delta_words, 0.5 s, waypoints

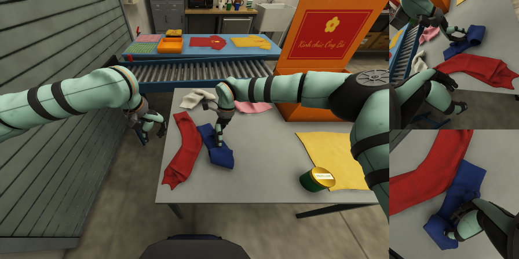R 95 429 280, -4 53 -85, 2 85 53, 20, tips 13 23 105, 18 56 105, 4 56 105. L -139 355 263, -24 94 -24, -67 -34 -66, 36, tips 13 -15 105, 18 -63 105, 4 -64 105. Base. Head 0 36. Camera 476, 0 77 64, 100 0 0

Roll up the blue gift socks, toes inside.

R up 25 away 29 tipaway 10 cw 6 tipright 1 close 1t500499500i500500500m500500500 L right 0 open 1t500500500i500500500m499500501 B500500500
